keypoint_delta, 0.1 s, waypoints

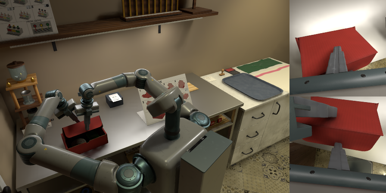R -372 829 1010, -17 99 1, 85 14 50, 0. L -445 828 1075, 24 91 33, 83 -37 41, 0. Base. Camera 1871, -1 52 85, 100 3 0

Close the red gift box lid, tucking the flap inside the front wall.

R506550500485497517493498522 L508517484504500499497503496 B500500500
